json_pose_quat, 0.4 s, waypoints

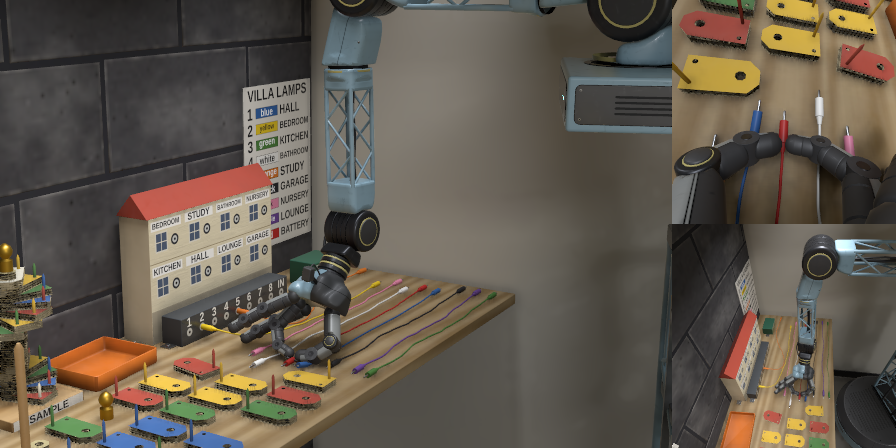R 636 -24 9, 31 57 -76, 93 -35 11, 3, tips 0 -15 159, 30 126 156, 0 12 161, -30 128 153. Base. Camera 234 1792 709, 17 -96 -23, -98 -17 0
{"arm": {"position": [0.636, -0.024, 0.009], "rotation": [0.151, -0.760, -0.551, -0.310], "gripper": 0.003, "thumb": [0.000, -0.015, 0.159], "index": [0.030, 0.126, 0.156], "middle": [0.000, 0.012, 0.161], "ring": [-0.030, 0.128, 0.153]}, "base": [0.000, 0.000, 0.000]}

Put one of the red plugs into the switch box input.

{"arm": {"position": [0.635, -0.027, 0.013], "rotation": [0.151, -0.759, -0.551, -0.311], "gripper": 0.000, "thumb": [0.000, 0.003, 0.146], "index": [0.030, 0.126, 0.155], "middle": [0.000, -0.016, 0.141], "ring": [-0.030, 0.126, 0.155]}}
